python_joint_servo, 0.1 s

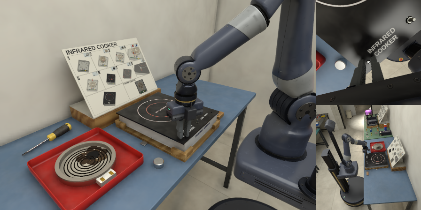R joints -42 22 106 0 52 -111, 325 236 78, -1 0 -100, -46 -89 1, 15. Torso joints 461. Base. Camera 41 719 466, 57 -69 -45, -77 -63 0
arm.servo_j([-0.726, 0.387, 1.848, 0.002, 0.913, -1.944])
arm.gripper.move(0.015)
torso.move(0.461)
base.move(0.000, 0.000, 0.000)

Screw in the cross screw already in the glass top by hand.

arm.servo_j([-0.722, 0.387, 1.847, 0.007, 0.914, -2.464])
